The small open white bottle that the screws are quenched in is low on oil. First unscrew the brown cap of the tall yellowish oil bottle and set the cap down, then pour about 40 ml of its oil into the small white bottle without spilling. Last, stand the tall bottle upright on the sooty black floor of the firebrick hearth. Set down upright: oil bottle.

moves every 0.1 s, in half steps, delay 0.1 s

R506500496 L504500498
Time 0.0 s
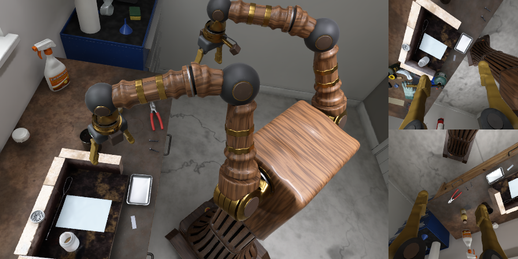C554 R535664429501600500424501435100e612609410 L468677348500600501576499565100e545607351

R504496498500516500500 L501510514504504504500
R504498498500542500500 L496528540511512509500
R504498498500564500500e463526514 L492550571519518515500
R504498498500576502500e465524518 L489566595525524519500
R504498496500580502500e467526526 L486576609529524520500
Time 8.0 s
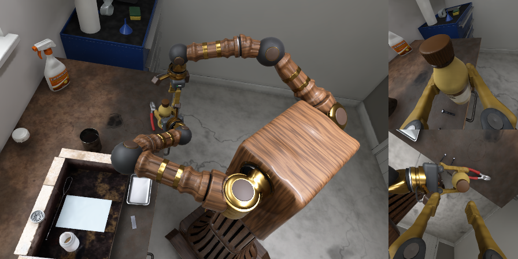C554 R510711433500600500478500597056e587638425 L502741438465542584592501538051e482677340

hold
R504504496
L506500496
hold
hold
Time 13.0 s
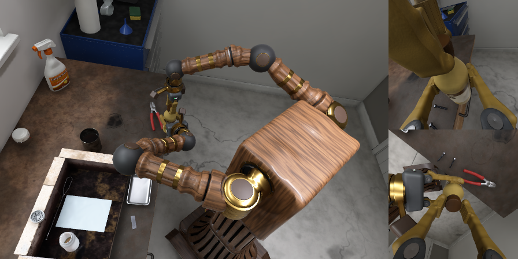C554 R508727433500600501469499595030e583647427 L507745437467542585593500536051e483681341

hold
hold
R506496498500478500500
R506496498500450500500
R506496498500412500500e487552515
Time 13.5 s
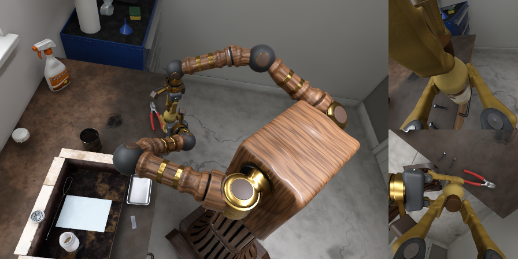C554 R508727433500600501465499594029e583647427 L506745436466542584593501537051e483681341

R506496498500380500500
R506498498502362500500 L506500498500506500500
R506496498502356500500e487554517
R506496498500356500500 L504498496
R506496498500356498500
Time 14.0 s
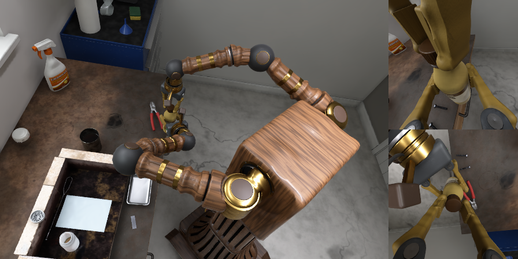C554 R508727433500600501407500537029e584650431 L507745437468542585593500536051e483681341

R506496498500356500500
R506496498502356500500e484554509
R506498498502356500500
R506498498502356500500
R506498498502356500500
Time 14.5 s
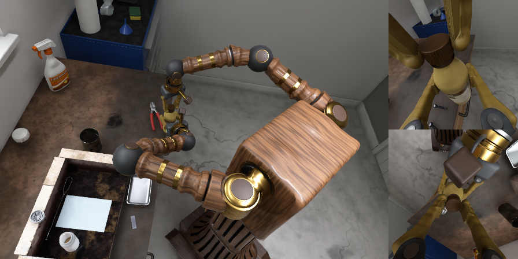C554 R508727433500600500419500441029e585653434 L507745436468542585593500536051e483681341

R506496498502356500500
R506496498502354500500e484546497
R506496498502354500500
R506498498502354500500
R506498500502356500500e484546495
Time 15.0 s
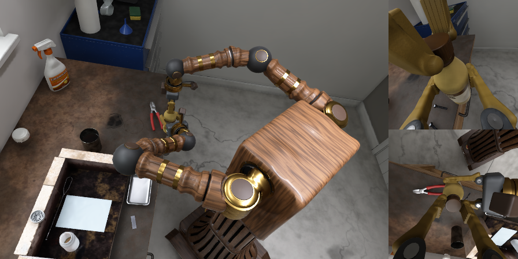C554 R508726433500600500508500400029e585656437 L507745436468542585593500536051e483681341

R506498498502356500500
R506498498502356500500
R506496498502356500500e483544491
R506496498502356502500
R506496498502356502500
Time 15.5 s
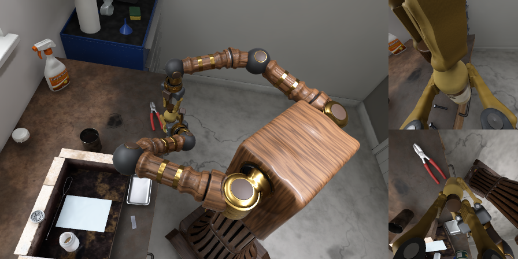C554 R508726433501600500588499453029e585659438 L507745436468542585593501536051e483681341

R506496500502356502500
R506498498502354500500
R506498498502354500500e481536487
R506496498502356500500
R506498498500360500500
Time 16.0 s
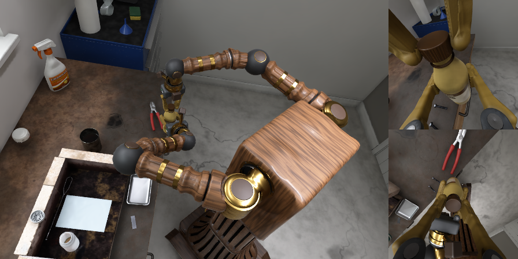C554 R508726433500600501586499550029e585661439 L507745436468543584593501535051e483681341

R506498498500378500500
R506498496500402500500e485534487
R506494496500438500500
R506490496500468500500
hold
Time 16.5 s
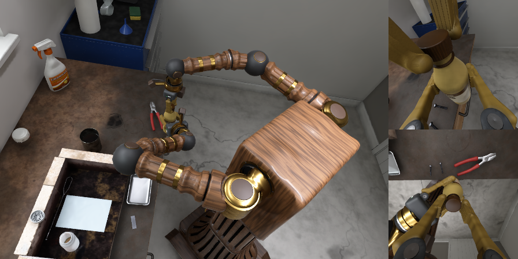C554 R508726433500600501532499595029e586663440 L507745436468543584594501535051e483681341

hold
hold
hold
R506480498
R508464498
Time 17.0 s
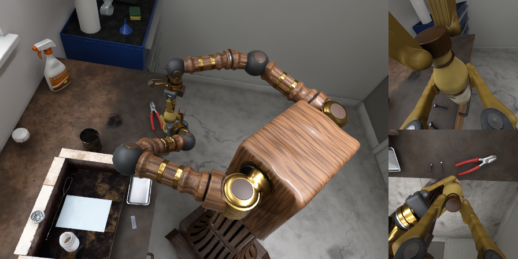C554 R508725433500600501529499596029e586663440 L507745436468543584593500535051e483681341

R520450497
R534450494
R540458494
R540470494
R528482496
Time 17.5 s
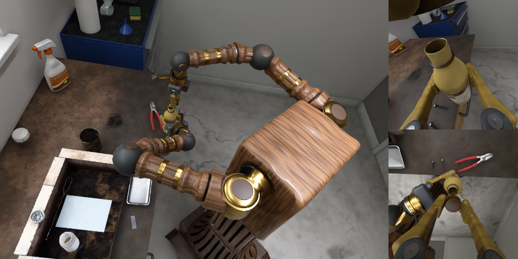C554 R512716433500600501529499596029e589658442 L507745436468542585594501535051e483681341

hold
hold
hold
R506498496
hold
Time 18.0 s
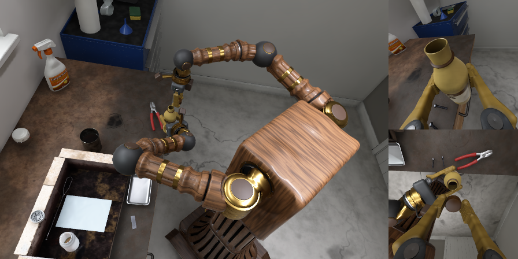C554 R514715433500600501529499596029e591656444 L507745436468543585593501535051e483681341

hold
R507508526502506506500 L481484479504492494500
R507520554505512510500 L460468458509484487500
R505542584507520516500e516546533 L436452433515476481500
R495564594509522520500 L427444418519470477500
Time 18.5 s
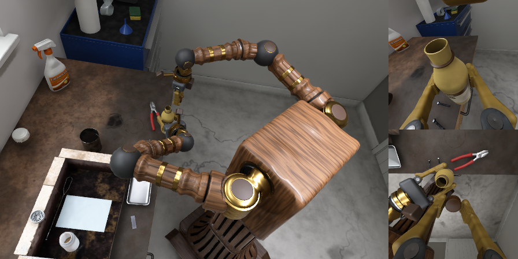C554 R515717438497600502533499594029e593656446 L503742433465542584592496540051e482680338

R485588595511522521500 L423442404521468475500
R477604587511520521500 L422442396521466475500
R472612576511518521500 L424448390521466475500e501500374
R468618568511516519500 L428450384521466475500e511504367
R467620562511512519500 L431456380521466473500
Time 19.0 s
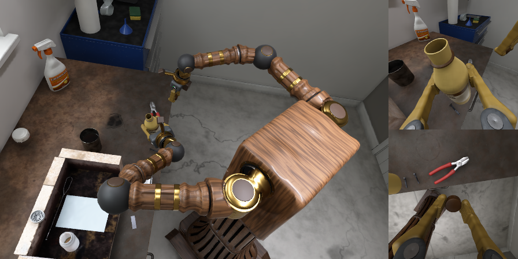C554 R510736456485598509547499588029e596665452 L487731414454538580578474557051e479677312

R467622558509510520500e462614468 L433460377521466473500
R471620556509506520500e460618460 L435466375519466475500
R477614549509504518500e459618450 L437470373519466475500
R486598537509502514500e465606446 L437476371519466475500
R493578522507502510500 L437482367521466475500
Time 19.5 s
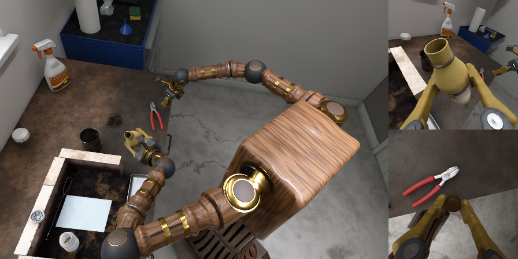C554 R503760469474595516552500585029e592682450 L473724389443537573556453568051e487679280

R502562508 L439490367521466475500
R508548500 L439496367521466473500
R512530495 L437504367521464473500
R514512493 L437512367521464473500
L435520369521464473500
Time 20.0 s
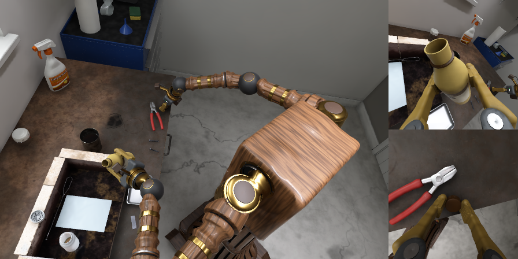C554 R501773472472594518552500585029e589693445 L460723364434539564529435570051e508685254

L435528371521466473500
L433538377521466473500
L432546382521466473500
L430556390519466473500
L430562398519466475500
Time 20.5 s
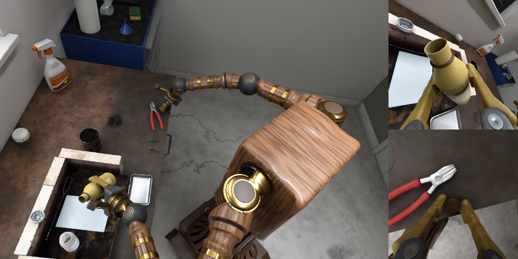C554 R501774472472594518553500585029e589694445 L445730339428544553499423563051e524688243

L437562413517470477500
L446556431515476481500
L466538456509484487500
hold
hold
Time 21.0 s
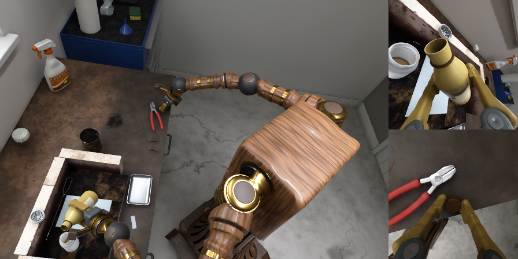C554 R501774472472594518553500585029e589694445 L434742325426550545478418553051e525689243

hold
hold
R513492487500500502520
hold
hold
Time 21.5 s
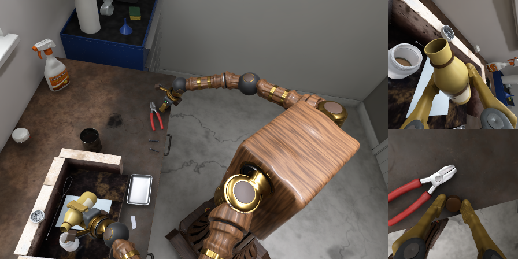C554 R501774472471594518553500585038e589694445 L433742324425550544477418553051e525690243

hold
R513480487
R515458487
R521432489502500500504
R527412487
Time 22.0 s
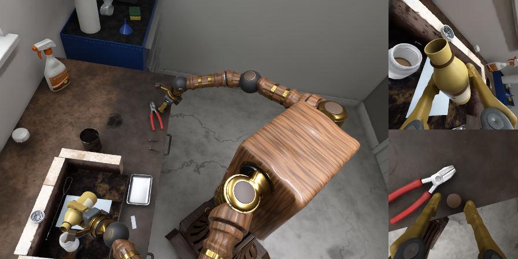C554 R502771472471594518553500585050e590692446 L433742325425550544477418553051e525690243

R541404488500498500506
R558402491500498500500e540444544 L504498496
R576404500e559446551
R593410511e575450554
R601416515500500500503e581456552
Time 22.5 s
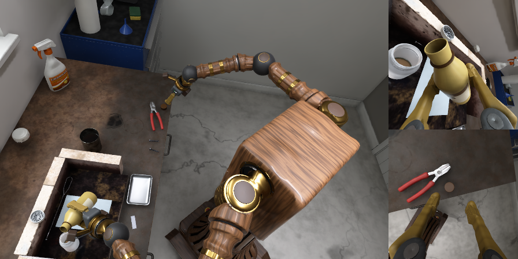C554 R511752472470594519553500585056e600677457 L433742324425550544477418553051e525690243

R603422516
R595430515
R579442512
R558460507
R534478502
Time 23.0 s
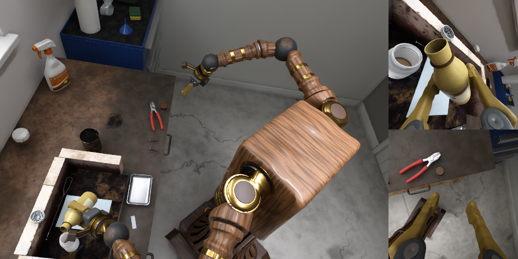C554 R529738475470593519553500585059e619664467 L434742324425550544477418553051e525690243

hold
R508496498
hold
hold
L504500496506500498500
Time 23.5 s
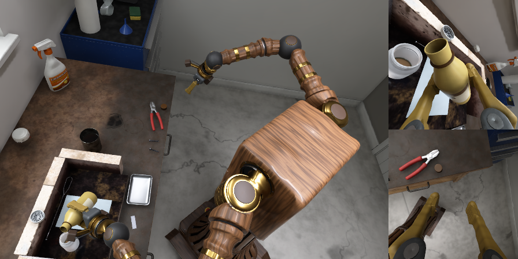C554 R532736476470594518553500585059e623662468 L433742324425550544477418553051e525689243

L506502496514500495500
L506504500526500493500
L508504502536500490500
L506500502539500488500
L506496502537500488500
